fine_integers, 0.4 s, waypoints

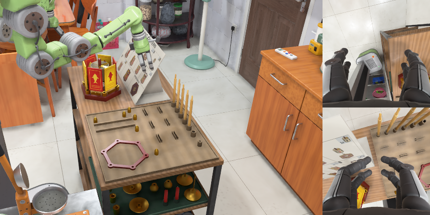R 614 -136 226, 23 -12 -96, -47 -88 0, 22, tips 18 -19 147, 18 19 147, -18 19 147, -18 -19 147. L 373 468 169, 0 0 -100, 89 -46 0, 126, tips 18 74 147, 18 -74 147, -18 -74 147, -18 74 147. Base. Camera -231 -1422 1028, 49 67 -56, 82 -56 4
61379,-13574,22584,29603,-7385,3953,2167,1815,-1892,14673,1842,1876,14695,-1842,1946,14658,-1842,-1902,14663,37321,46779,16868,26809,16330,-62,12610,1842,7400,14657,1842,-7408,14653,-1842,-7408,14653,-1842,7408,14654,0,0,0

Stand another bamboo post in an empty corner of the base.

69853,-24617,20800,28211,-11516,2976,2158,1815,-1889,14677,1842,1864,14699,-1842,1988,14680,-1842,-1855,14666,37337,46723,16885,26822,16337,-78,12610,1842,7401,14657,1842,-7409,14653,-1842,-7409,14653,-1842,7409,14653,6,-4,-1
